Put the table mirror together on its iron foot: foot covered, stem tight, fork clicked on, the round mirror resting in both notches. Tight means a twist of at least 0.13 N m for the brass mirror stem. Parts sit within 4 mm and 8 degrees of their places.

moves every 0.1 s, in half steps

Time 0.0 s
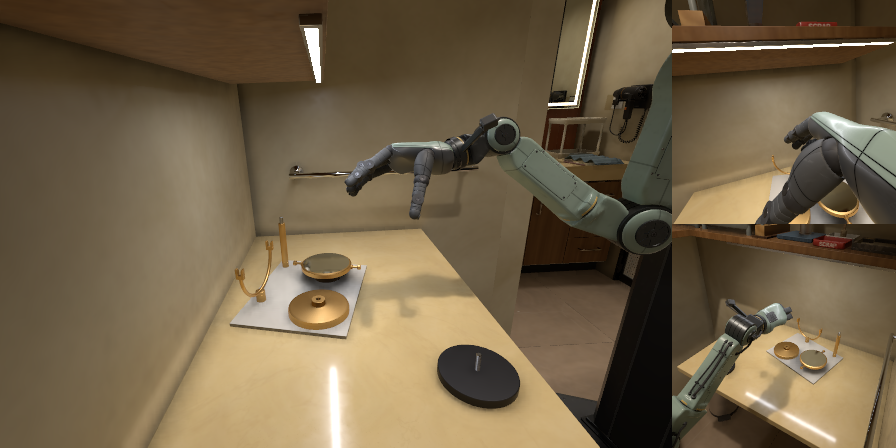C519 R521540402443563448419468550115t519487648i527625649m505626650r484626645e651562409

hold
Rm500498500
Ri497500500m500477498r500488501
Ri495500500m501448482r500451492
Ri493500499m502436455r502430465
Rm502454450r503441438
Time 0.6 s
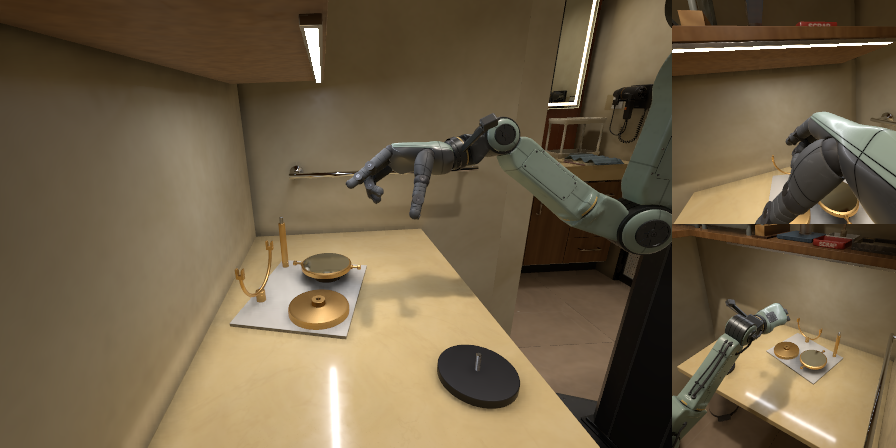C519 R521540402443563448419468550092t519487648i522623649m506572630r483576635e651562409

Rm502480465r504472445
hold
Rm500498492r500500491
Ri500501500m500500494
R492508503500502496500t500503501i500497500
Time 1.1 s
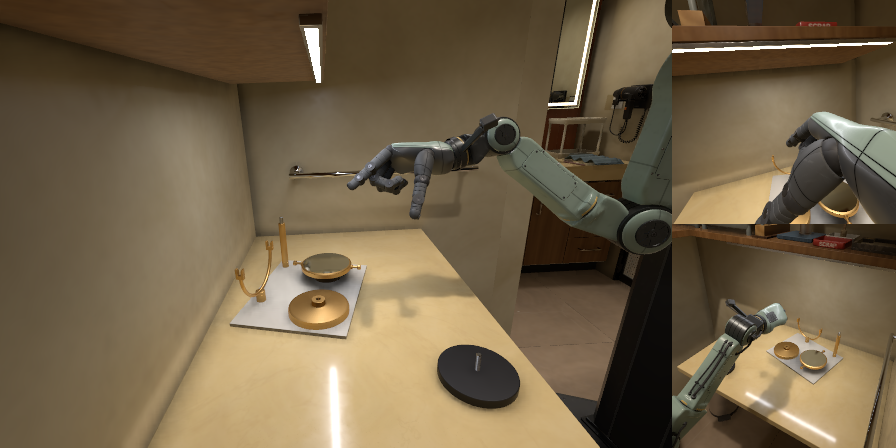C519 R521540402443563448419469550081t520487647i520621650m508552591r487548580e651562409

R481522506503508488500t500507501i500494500
R467538509505514482500t500510501i500491500
R455550512508518477500t500511500i500490500
R451556516508520473500t500510500i500490500
R449560516508520471500t500510500i500489500
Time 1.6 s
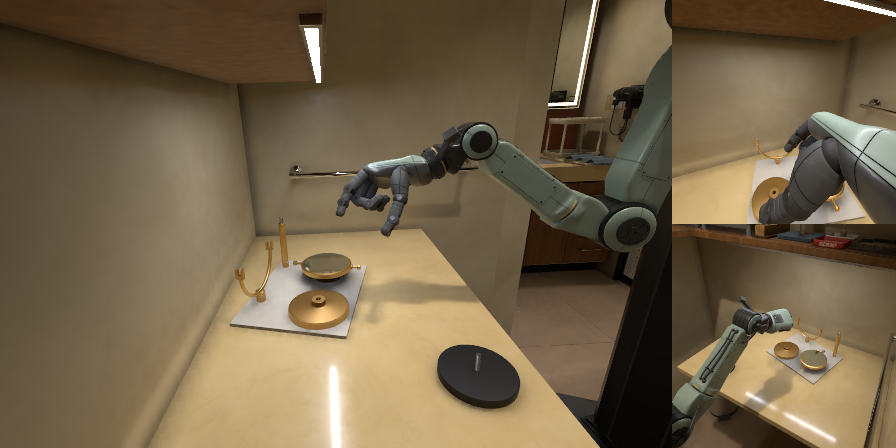C519 R511553406451577459422482560058t520502649i520606650m508553590r487548580e641560409

R446562518509520469500t500511500i500489500
R446560518509522469500t500511500i500489500
R449558516508522471500t500511500i500490500
R453554514508520473500t500510500i500495500
R463544513508516479500t500510500i500495500
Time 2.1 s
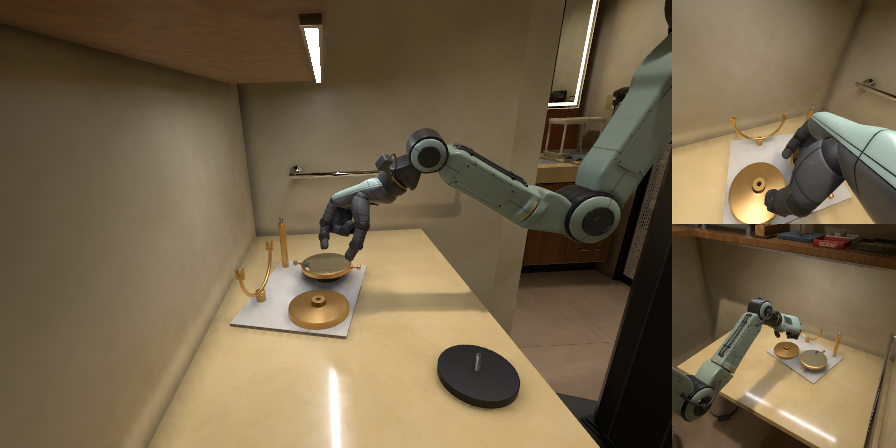C519 R498570411468590473432498574035t520519649i520592650m508553590r487548580e621554408

R473530510507510485500t500503499i500494499m500500499r500500499
R486516505505506492500t501517497i502478496m500500497r500500497
R494506501t500499500i500499500m500499500r499500500
R500502500500500500500t500498501i499503501m500500501r500500501
Rt499495502i498510502
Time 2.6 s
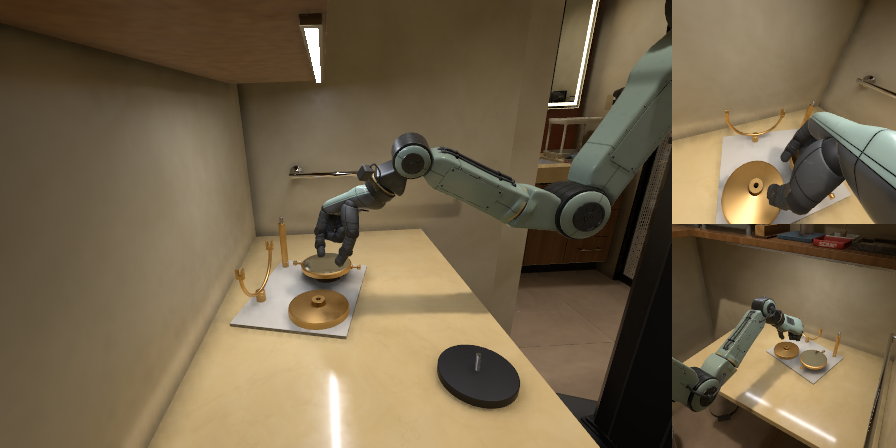C519 R495573413471593476435500576026t520524649i520585650m508552589r486548579e615552407

hold
R496512496t500501500
R491532491
R485552487
R479564482
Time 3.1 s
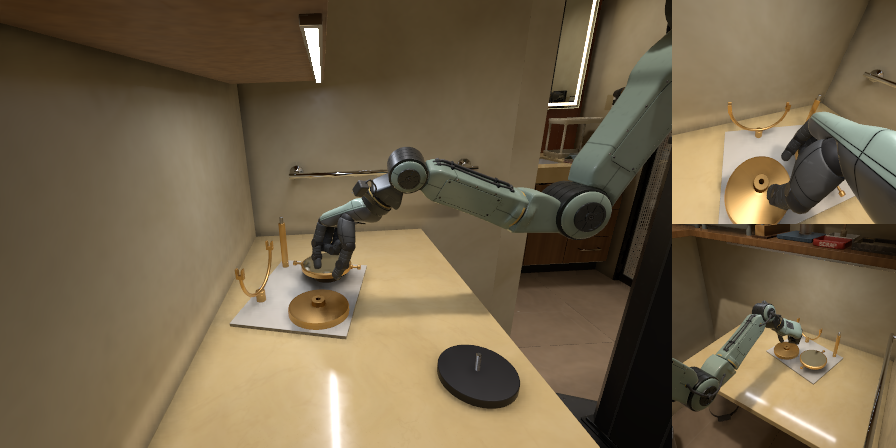C519 R492582410472593476435500576027t520524649i519587650m508553590r487549580e615552407

R479562482
R485554485t500501500i500499500
R489544489t500504500i500495500
R489534491t500506500i501494500
R493522493i501494500
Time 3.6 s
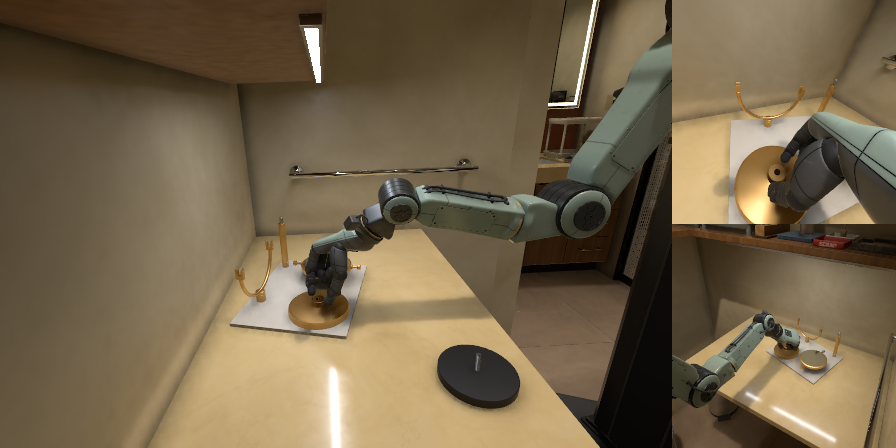C519 R488594407472593476435500576020t520529649i520583650m508553589r487549580e613551405

R496510496t500505500i501494500
R500504498t500504500i500494500
R500502500t500504500i500494500
Rt499500500i500497500
Rt500510497i501490497m500500498r500500499
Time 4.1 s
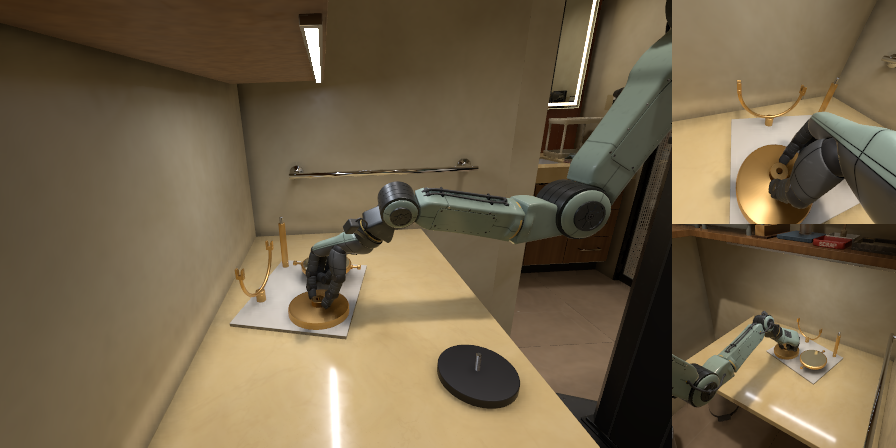C519 R488595407471593476435500576014t520531649i521577651m508553589r487549580e613550405

Rt501519495i503481494m500500496r500500496
Rt502526492i504475491
Rt502524493i504478492m500500496r500500496
R500486500t502525492i504477491m500500496r500500497
R500464498m500500496r500500497
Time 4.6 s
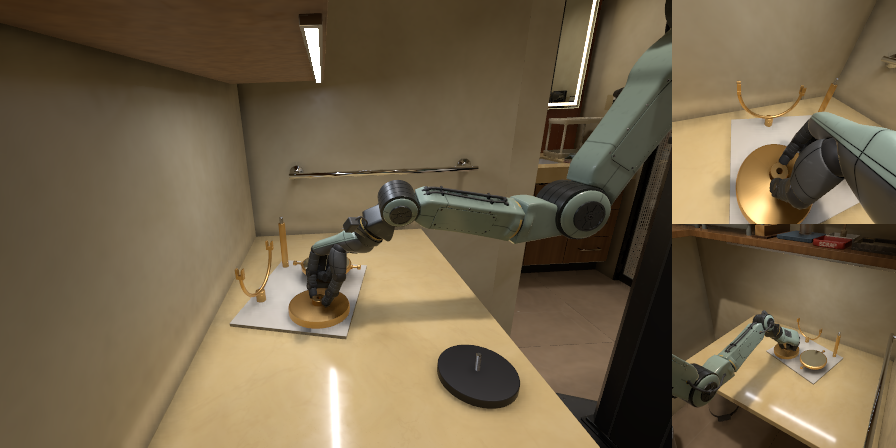C519 R488594407472593476435500576012t519533648i521575650m508553583r487549574e613551405

R504442494500502500500m500500496r500500497
R517432487t503522494i504479493m500500496r500501497
R541446469500506500500t503524493i504477492r500501497
R566472451500510500500t503524492m500500497r500501497
R581492439500512500500m500501497r500501497
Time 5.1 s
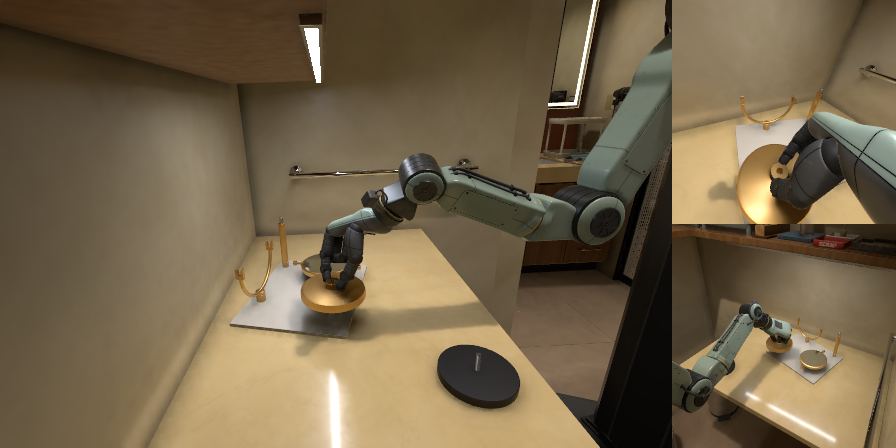C519 R499581399470593477440500580012t519534648i521576650m508553578r487550569e618553402

R586498437500512498500
R586498437500512498500
R586498437500512498500t504524493r499501499
R588500437500512498500
R588500437500512498500
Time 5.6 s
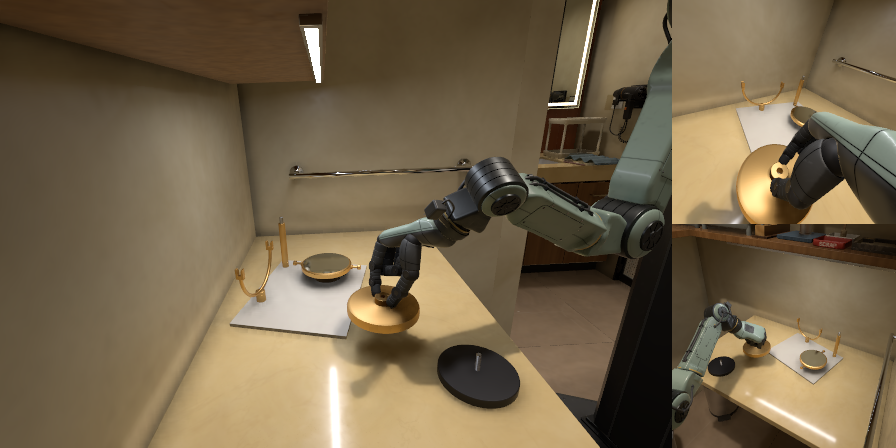C519 R522581381467593482450499586012t519534648i521576650m508554576r486551567e634558398

R583498439498512498500
R575498442498512498500
R562500453500510498500
R545500468500506498500
R526500482
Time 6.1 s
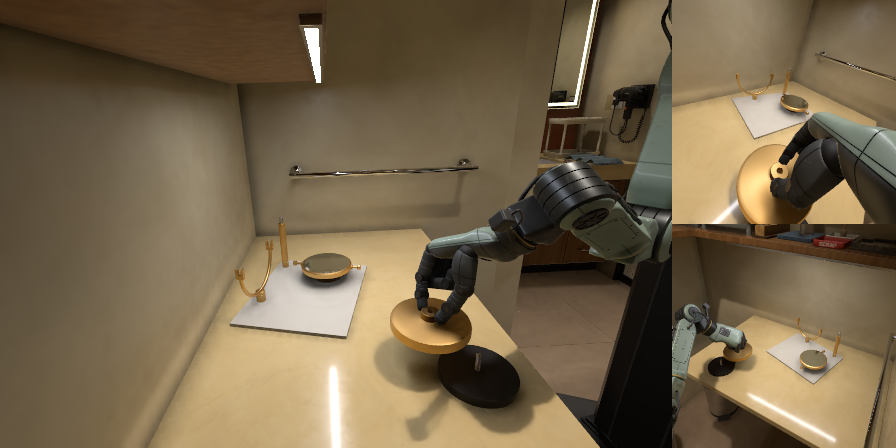C519 R538580370466593484457499590012t519534648i521576650m508554576r486551567e642560396

hold
R502500500
hold
hold
R511500491
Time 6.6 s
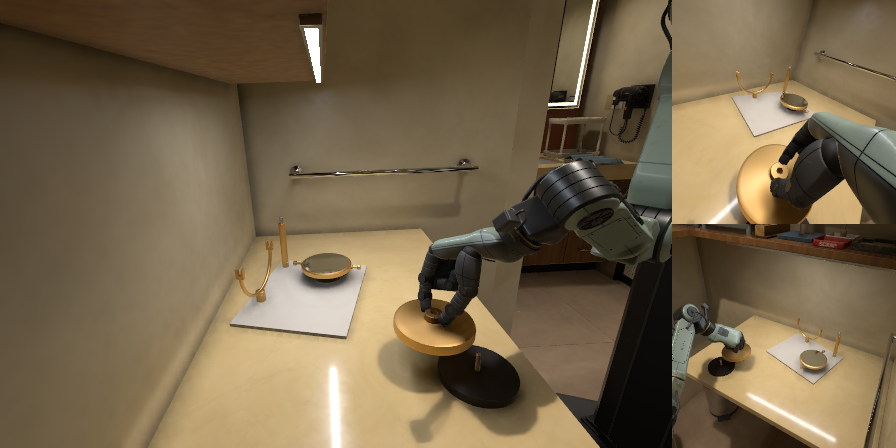C519 R540580369466593484457500590012t519534648i521576650m508554576r486551567e643560396

R530502480t505524492
R547504470
R555504462
R553508462
R547516470
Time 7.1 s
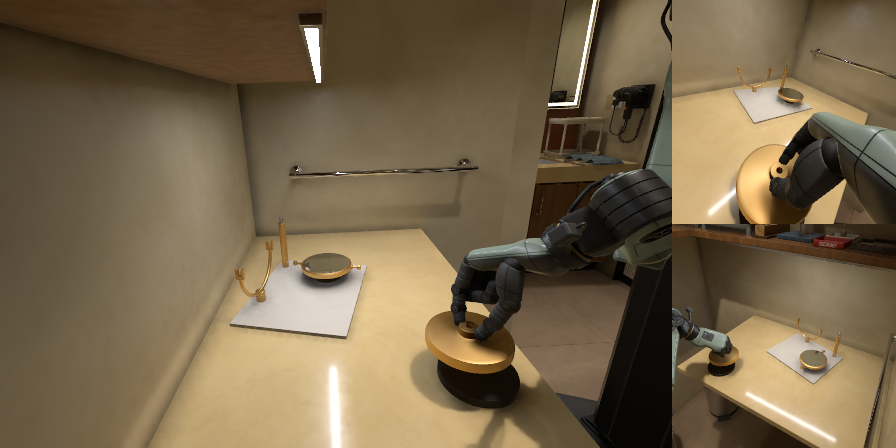C519 R552582360466593484457499590012t520534648i521576650m508554576r486551567e648561396

R530524480
R513530491
R502524498
hold
hold
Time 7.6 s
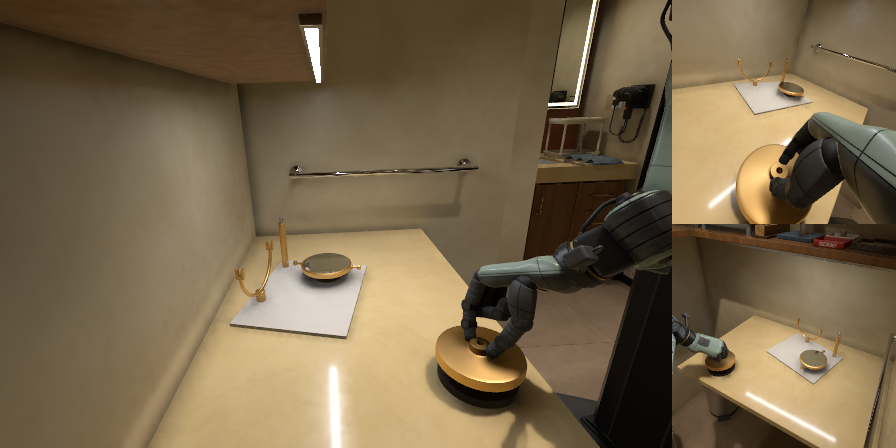C519 R555588358466593484457500590012t520534648i521576650m508554576r486551567e651562398

hold
hold
R500500500
R500504500
R502508502500502500500
R502510502
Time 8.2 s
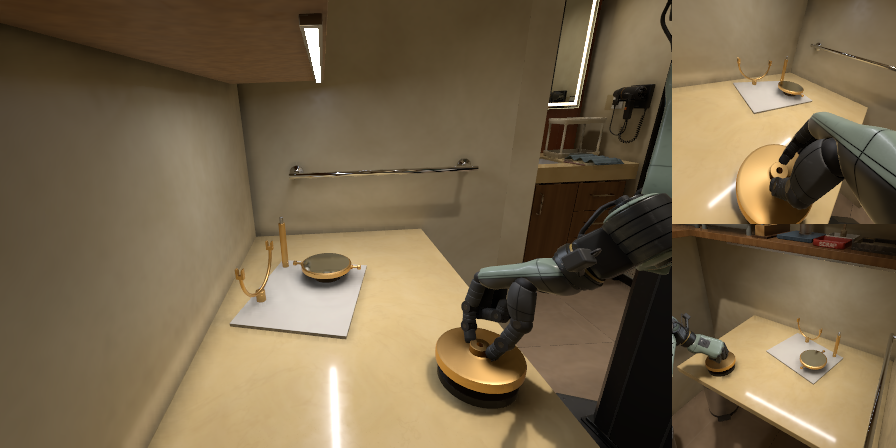C519 R555589358466593484458500591012t520534648i521576650m508554576r486551567e651562398

R500510500
R500510500
R500510500
R500510500
R500510500
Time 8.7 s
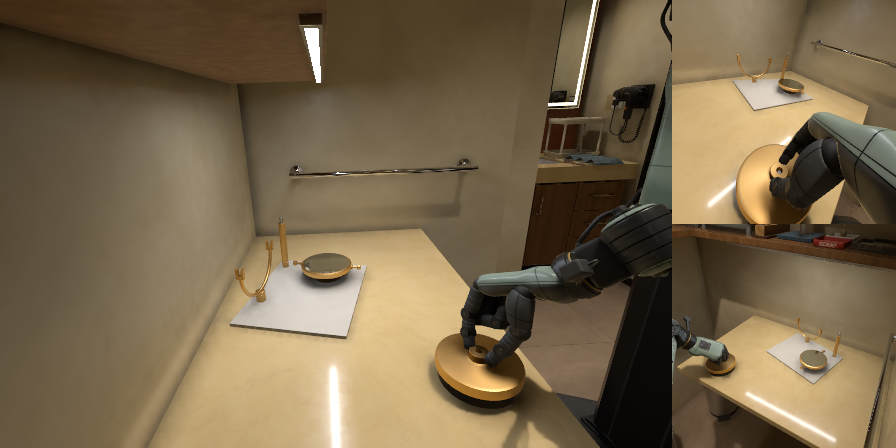C519 R555592358466593484458500591012t520534648i521576650m508554576r486551567e651562398

R500508500
R500508500
R502510500
R502512502
R500510502
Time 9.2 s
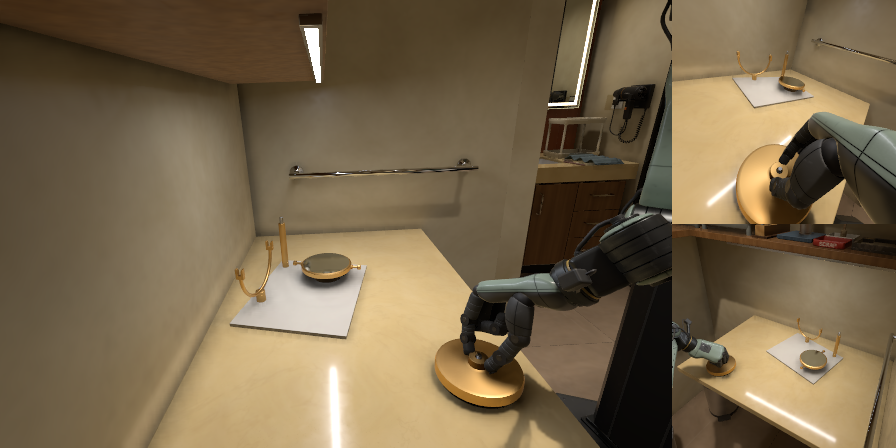C519 R555595358466593484458500591012t520534648i521576650m508554576r486551567e652562399

R500510500
R500510500
R500508500
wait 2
Rt502517496i502483495
R502500500t501505499i501495499
Rt500499500i500501500
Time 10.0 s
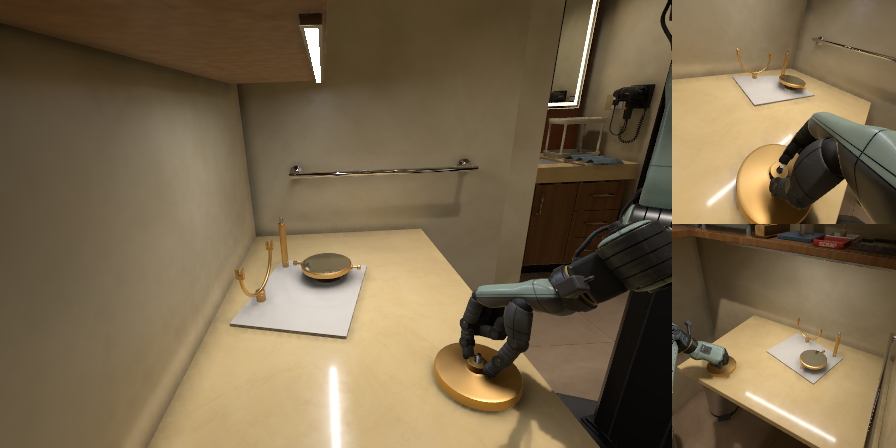C519 R555597358466593484458500591013t520533648i521576650m508554576r486551567e652562399

R502498500
Rt500499500
R500496502i500500499
Rt500497500i500503500
Rt500493500i499508500m500500502r500499504
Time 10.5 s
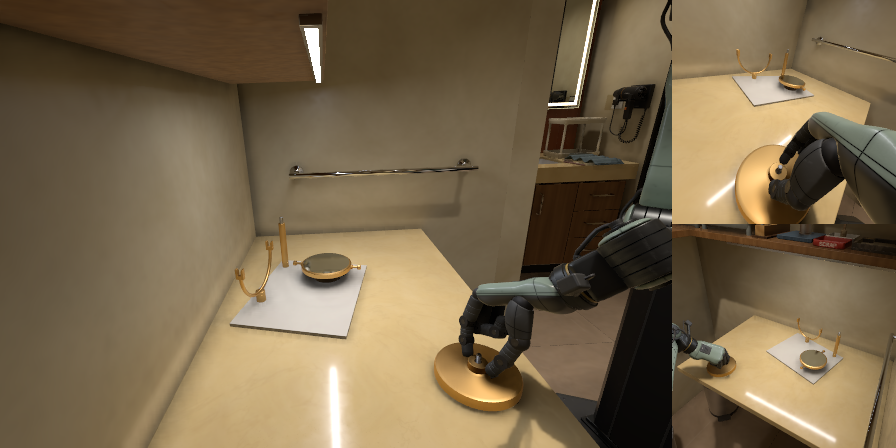C519 R555596358466593484458500591016t520531649i521579650m508554576r486551567e652562399

R500500500t500491500i499509500m500500507r501497507
Rt500495500i499506500r501497508
Rt499499500m500500507r500499507
R504488500m500499506r500500505
R508466503r500500504
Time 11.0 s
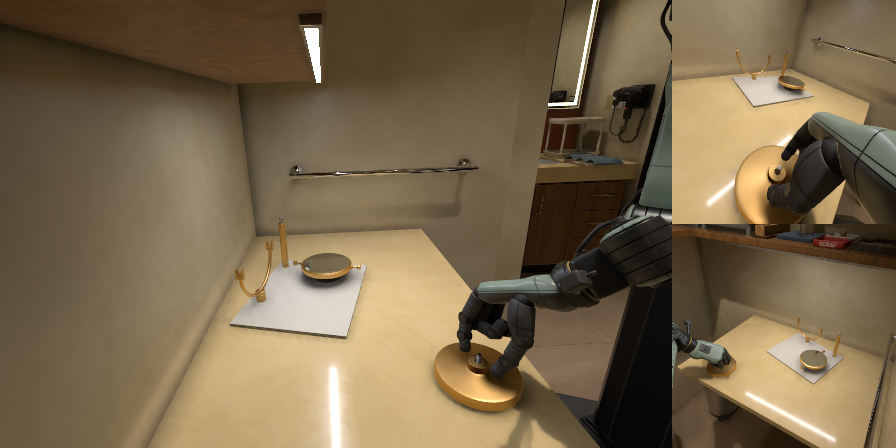C519 R556594358466593484458500591027t519524649i520588650m508553587r486548578e652562399

R503444512502498500500m500499504
R492430527504494500500
R474438548506490501500t500503500i500496500
R454458566510486501500t500505500i500495500
R439474577512484501500i500495500
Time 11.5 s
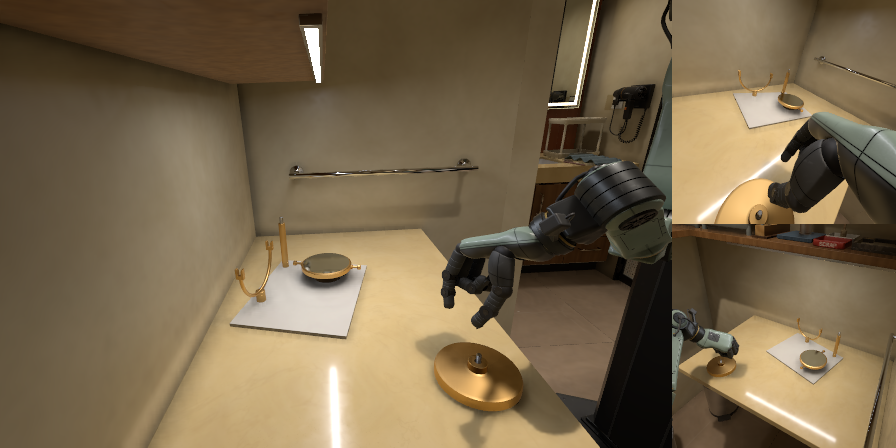C519 R551580368467593486451496587022t519527649i520585650m508552589r487548580e651562400

R437478579512484501500t500504500i500496500
R437478579512484501500t501505499i501494499r500500499
R437478579514484503500t500499500i500499500r500501500
R437478579514484503500t500501500i500498500r500501500
R437478579512484503500t500508499i501491498m500500498r500500498
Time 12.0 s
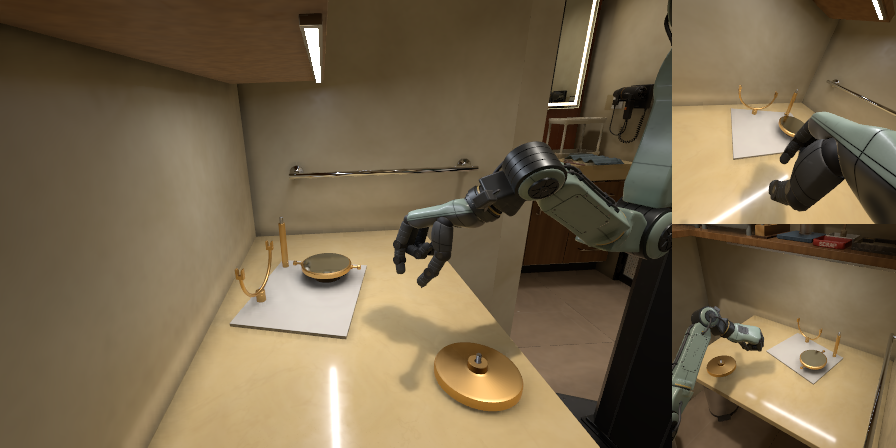C519 R532573393469595492437486576016t520531648i520580650m508552589r487549579e647561402

R437478581512484503500t500501500i500501500m499500500r500499500
R437478581514484503500m500500501
R437478579514484503500
R437478579512484503500
R437478579512484503500
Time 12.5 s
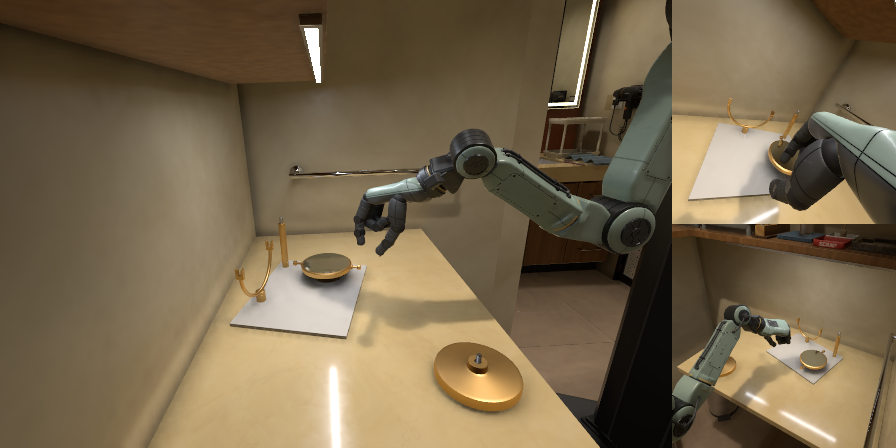C519 R515567415469595498426477563016t519532648i520581650m508552590r487548579e636559405

R437478579514484503500
R435478579514484503500
R437478579512484503500
R437478579512484503500
R437478579512484503500
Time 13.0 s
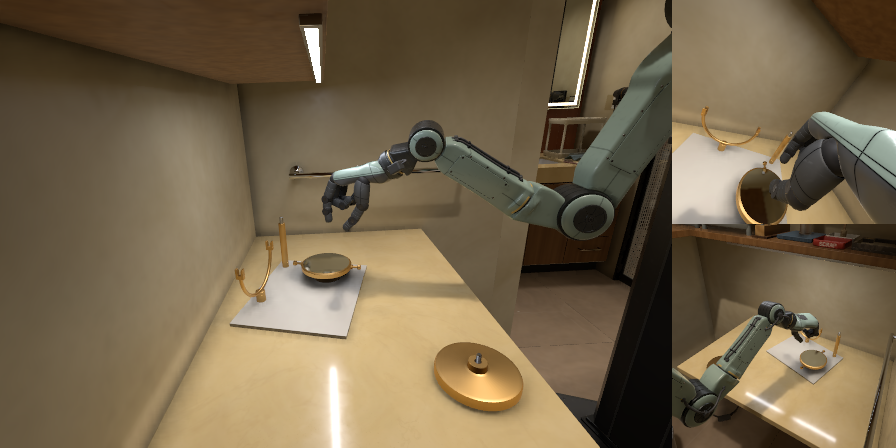C519 R500562435468595503418471549016t519532648i520581650m508552590r487548579e622555413

R437478581512482501500
R437478581512482501500
R439480577512484503500
R444482570512486503500
R453484556510488503500
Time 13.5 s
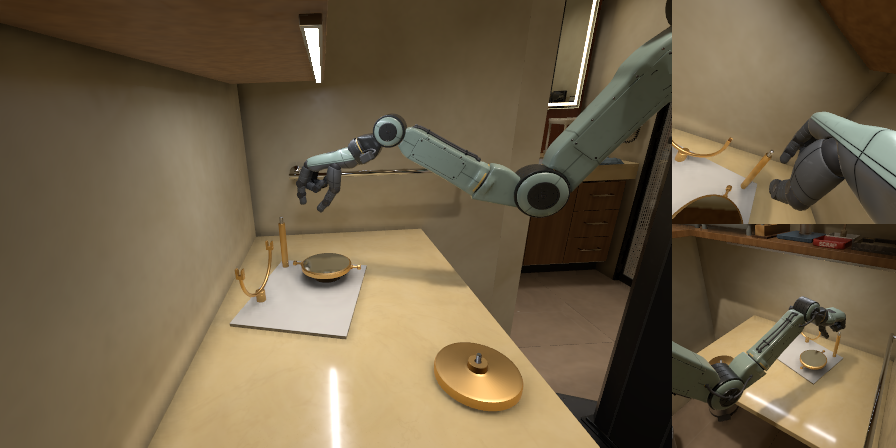C519 R482556458467594509411466531016t519532648i520581650m508552590r487548579e607546424

R466486541506492502500
R480492524504496502500
R491498509
hold
hold
hold
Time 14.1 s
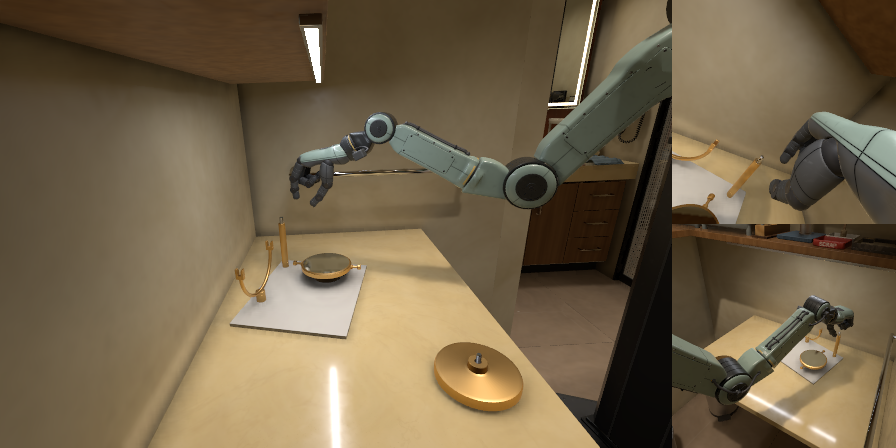C519 R479554463466593511411464527016t519532648i520581650m508552590r487548579e603542427

hold
B501500500
B509500500
B521500500
B528500500
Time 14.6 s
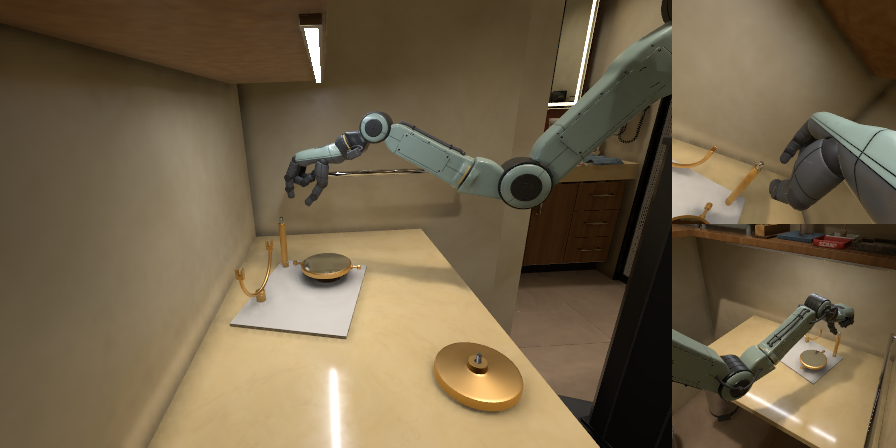C519 R473554462465593511411464527016t519532648i520581650m508552590r487548579e599542427

B526500501
B515500501
hold
hold
hold
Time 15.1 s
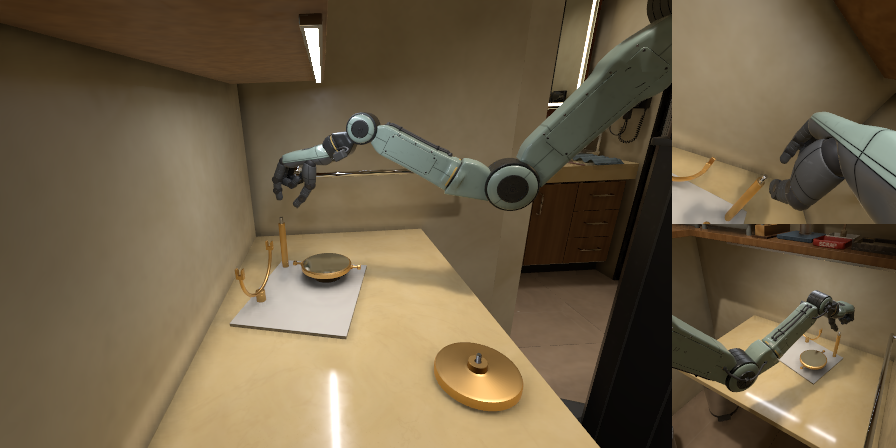C519 R468554460466593511411464527016t519532648i520581650m508552590r487548579e592542425

hold
hold
hold
hold
hold
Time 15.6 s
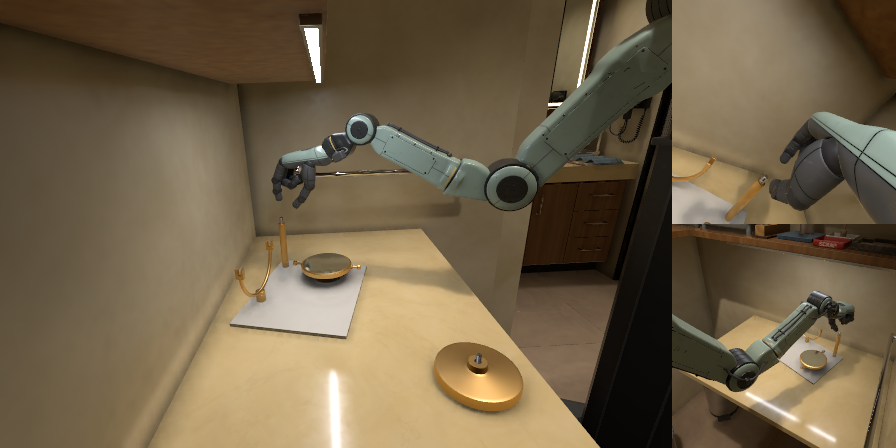C519 R468554460466593511411464527016t519532648i520581650m508552590r487548579e592542425

hold
R492506501499500492500
R488510503495500486500
R482510502494500479500
R480516504492500473500
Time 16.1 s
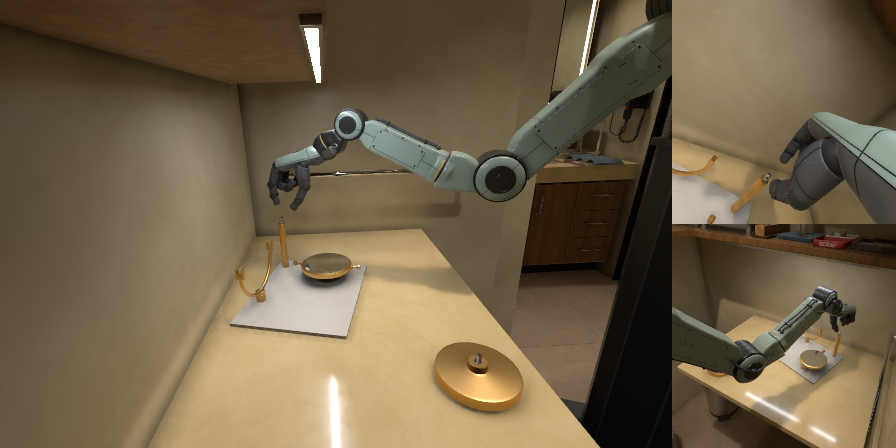C519 R465557461477597507407476528016t519532648i520581650m508552590r487548579e586537427

R476516504491500469500
R476518504491500469500
R482524504494500477500
R490534503495500484500t500501500i500499500
R496542500t500504500i500495500
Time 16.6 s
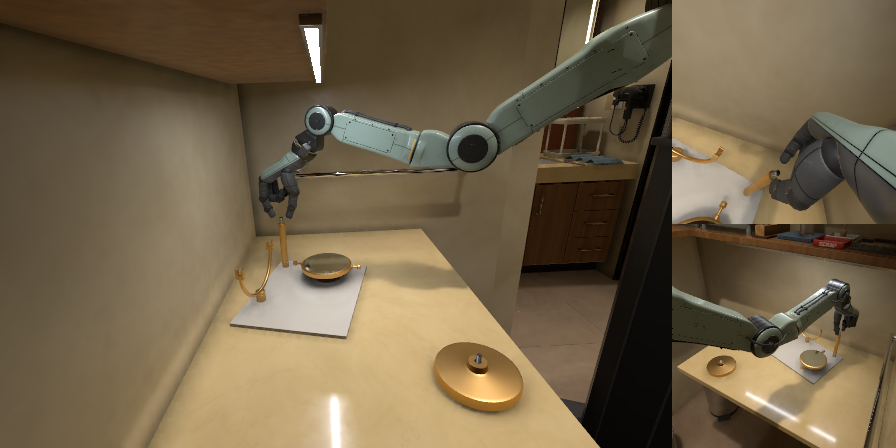C519 R461565462500600500404500529015t519532648i521581650m508552590r487548579e572522431

R498544500500500498500
R500544500t500504500i500495500
R500532500t500503500i501495500
R500520500t500503500i501495500
R500508500t500503500i501495500
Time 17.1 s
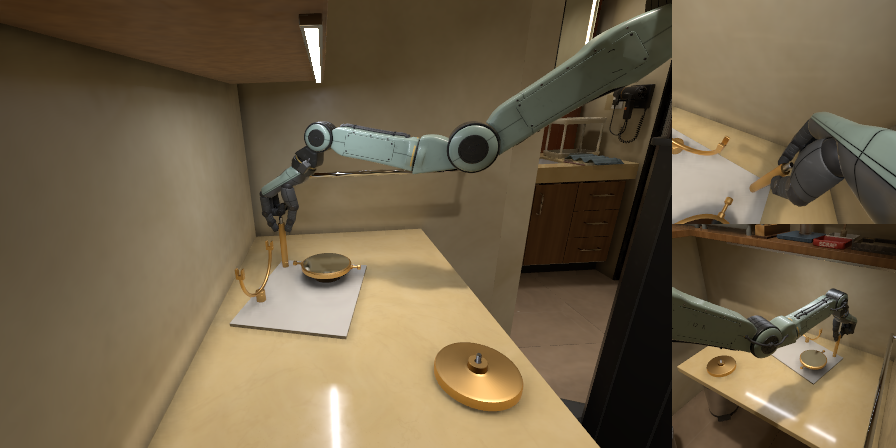C519 R461574462500600500404500529006t520537648i521573650m508552590r487548579e573522431

Ri500495500
R500502500t500503499i500496499m500500499
Rt501510497i502490496m500500497r500501497
Rt502517494i503484493m500499496r500500496
Rt502518494i503483493m500500496
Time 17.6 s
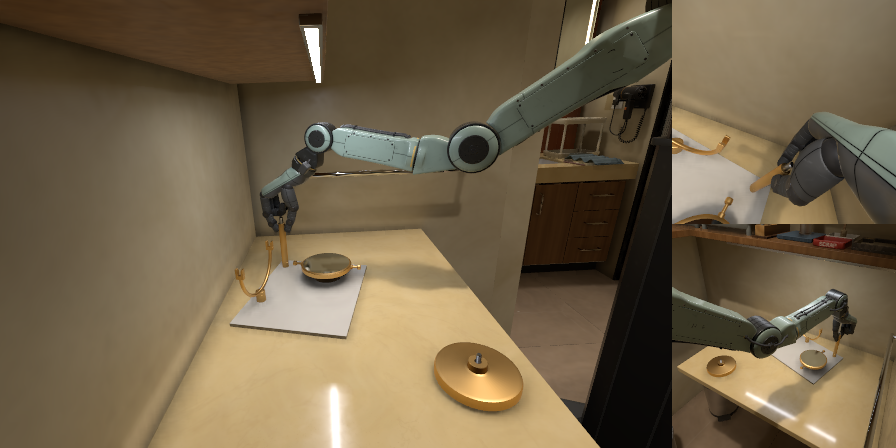C519 R461574462500600500404500529003t520539648i522570650m508552587r487549577e573522431

Rm500500496r500500497
R500496500t501517495m500500496r500500497
R500482500m500500496r500500497
R500462500m500500496r500501497
R500446500t502517495m500500496r500501497
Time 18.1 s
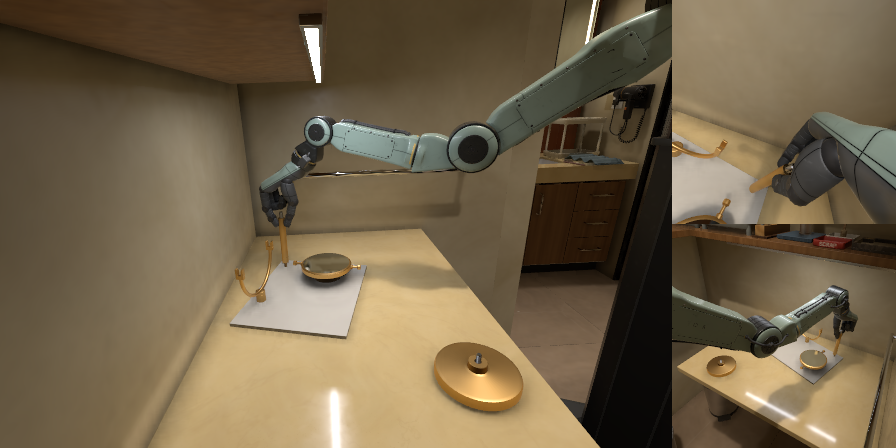C519 R461570462500600500404500529003t519539648i522570649m508552581r487548572e573522431

R504438494500498500500
R520448472498488502500t503517495m500501497r500501497
R537464447497476506500
R550482430497468508500
R557492423496466506500i502484495m500501498r500502499
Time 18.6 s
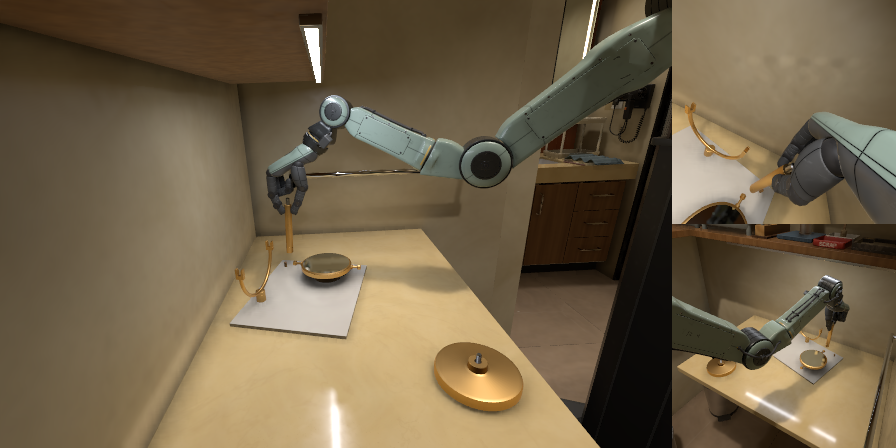C519 R469558450495600499401495511003t519539648i522570649m508553577r487550568e579530428

R559500421494464505500
R557502419493462507500
R559504419496464506500
R559502419496464506500
R555502422494464505500
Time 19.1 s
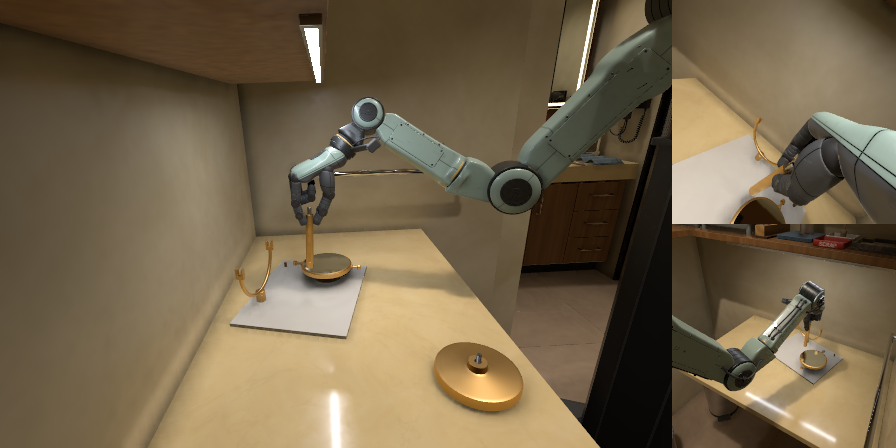C519 R485558427489599493403488478003t519540648i521570650m508554575r487552568e592543422

R550502430494468505500
R539502447496476504500
R527502464496482502500
R514502481
R504500494498496500500
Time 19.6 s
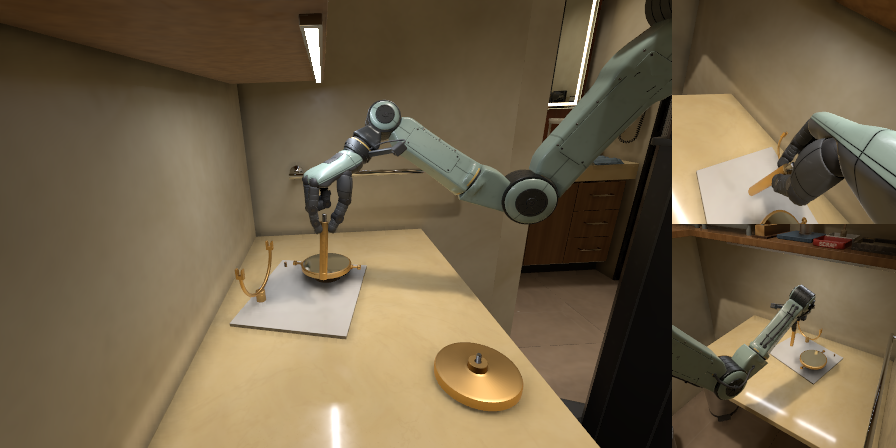C519 R492559417487599489409484462003t519540648i521570650m508554575r487552568e599548419

hold
hold
B497500500
B487500500
B473500500
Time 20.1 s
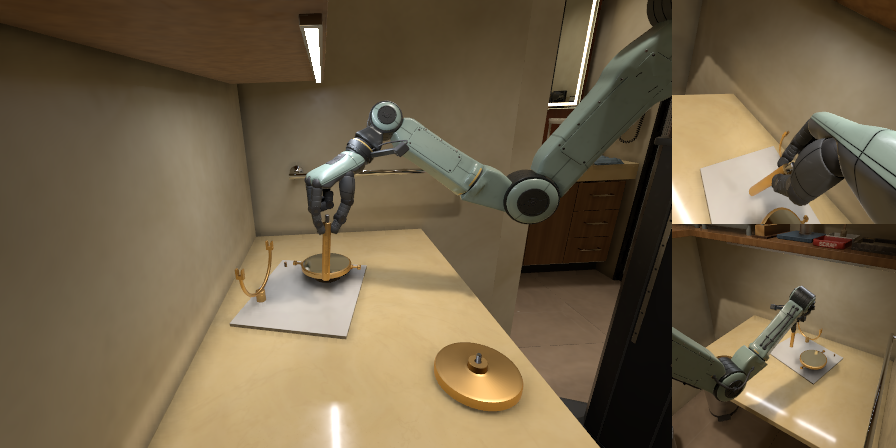C519 R495559417488599488409484462003t519540648i521570650m508554575r487552568e601547420

B461500500
B456500500
Rt504516495i503483494 B458500500
B467500501
B480500501
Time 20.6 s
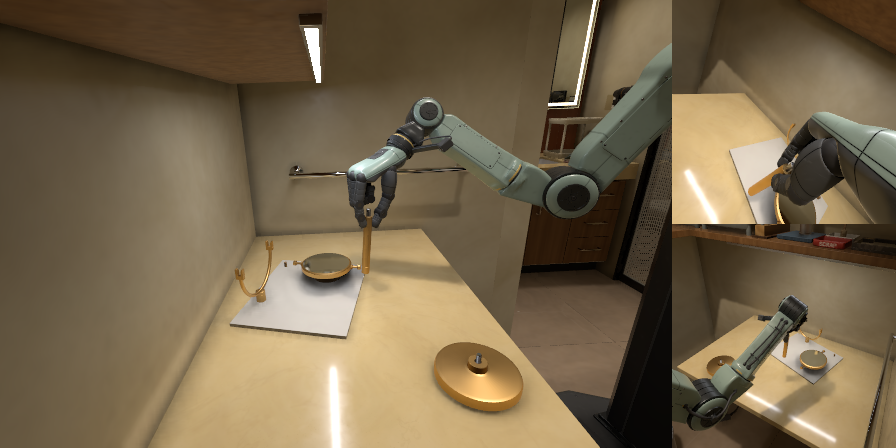C519 R517558421487598488409483462003t520540648i522570650m508554575r487552568e621547424

R492504497
hold
hold
hold
hold
